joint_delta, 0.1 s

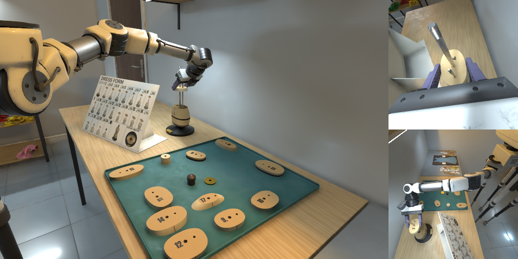R joints -47 106 116 62 -68 -89 73, 848 391 233, -4 77 -64, 100 5 0, 60. Torso joints 681. Base. Camera 280 -532 447, 54 76 -37, 82 -57 2

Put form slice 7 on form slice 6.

R506461521497519521469496 B500500500
